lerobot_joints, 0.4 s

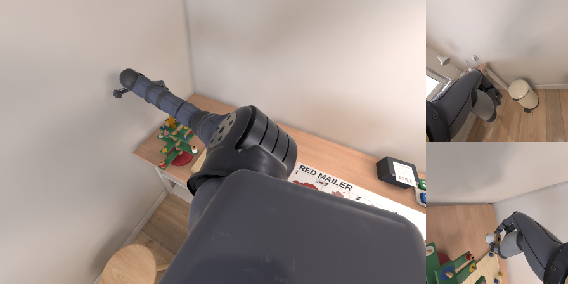R joints 34 39 -4 73 -8 -100 37, 509 -607 275, -39 -18 -90, 44 -90 0, 11, tips 15 29 124, 16 64 125, 7 45 63, -10 43 56, -22 42 51. L joints 9 79 -75 121 -28 -64 125, 338 410 118, 23 12 -97, -88 -41 -26, 0, tips 21 -44 80, 18 -48 125, 6 -43 74, -10 -40 66, -22 -39 60. Torso joints 882. Base. Head -71 52. Camera 76 -71 786, 20 -58 -79, -95 -32 0
{"right_j1.pos": 33.6, "right_j2.pos": 39.0, "right_j3.pos": -4.1, "right_j4.pos": 73.4, "right_j5.pos": -8.1, "right_j6.pos": -100.2, "right_j7.pos": 36.6, "right_grip.pos": 11, "right_thumb_x.pos": 15.3, "right_thumb_y.pos": 29.2, "right_thumb_z.pos": 124.3, "right_index_x.pos": 15.5, "right_index_y.pos": 64.2, "right_index_z.pos": 125.1, "right_middle_x.pos": 6.5, "right_middle_y.pos": 45.3, "right_middle_z.pos": 62.7, "right_ring_x.pos": -10.0, "right_ring_y.pos": 43.1, "right_ring_z.pos": 55.8, "right_little_x.pos": -21.8, "right_little_y.pos": 41.7, "right_little_z.pos": 51.2, "left_j1.pos": 8.8, "left_j2.pos": 79.2, "left_j3.pos": -74.9, "left_j4.pos": 120.6, "left_j5.pos": -27.6, "left_j6.pos": -64.4, "left_j7.pos": 124.8, "left_grip.pos": 0, "left_thumb_x.pos": 21.4, "left_thumb_y.pos": -44.2, "left_thumb_z.pos": 80.4, "left_index_x.pos": 17.7, "left_index_y.pos": -47.8, "left_index_z.pos": 124.6, "left_middle_x.pos": 6.4, "left_middle_y.pos": -43.4, "left_middle_z.pos": 74.3, "left_ring_x.pos": -10.1, "left_ring_y.pos": -40.1, "left_ring_z.pos": 66.5, "left_little_x.pos": -22.4, "left_little_y.pos": -38.8, "left_little_z.pos": 59.8, "t1.pos": 881.5, "forward.pos": 0.0, "left.pos": 0.0, "turn_left.pos": 0.0, "pan.pos": -71.1, "tilt.pos": 52.1}

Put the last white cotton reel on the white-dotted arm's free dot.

{"right_j1.pos": 35.9, "right_j2.pos": 32.1, "right_j3.pos": -8.3, "right_j4.pos": 72.9, "right_j5.pos": -13.4, "right_j6.pos": -104.2, "right_j7.pos": 42.6, "right_grip.pos": 0, "right_thumb_x.pos": 16.6, "right_thumb_y.pos": 40.3, "right_thumb_z.pos": 121.7, "right_index_x.pos": 16.5, "right_index_y.pos": 53.1, "right_index_z.pos": 122.0, "right_middle_x.pos": 6.5, "right_middle_y.pos": 45.4, "right_middle_z.pos": 62.8, "right_ring_x.pos": -10.2, "right_ring_y.pos": 43.4, "right_ring_z.pos": 55.5, "right_little_x.pos": -21.1, "right_little_y.pos": 40.8, "right_little_z.pos": 52.0, "left_j1.pos": 8.8, "left_j2.pos": 79.2, "left_j3.pos": -74.8, "left_j4.pos": 120.6, "left_j5.pos": -27.5, "left_j6.pos": -64.4, "left_j7.pos": 124.7, "left_grip.pos": 0, "left_thumb_x.pos": 22.2, "left_thumb_y.pos": -44.8, "left_thumb_z.pos": 80.8, "left_index_x.pos": 16.8, "left_index_y.pos": -47.9, "left_index_z.pos": 125.0, "left_middle_x.pos": 6.1, "left_middle_y.pos": -43.1, "left_middle_z.pos": 75.0, "left_ring_x.pos": -10.0, "left_ring_y.pos": -40.1, "left_ring_z.pos": 66.4, "left_little_x.pos": -22.4, "left_little_y.pos": -38.8, "left_little_z.pos": 59.7, "t1.pos": 881.5, "forward.pos": 0.0, "left.pos": 0.0, "turn_left.pos": 0.0, "pan.pos": -71.0, "tilt.pos": 52.1}
